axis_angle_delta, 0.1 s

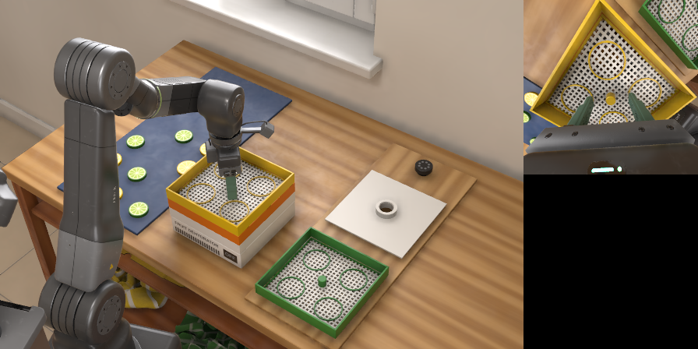R 489 -138 129, 0 0 -100, -92 -40 0, 64. Base. Camera -714 -622 1352, 69 24 -68, 28 -96 -4

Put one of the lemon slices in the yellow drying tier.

position: 0.5 0.6 3.1
base: 0.0 0.0 0.0
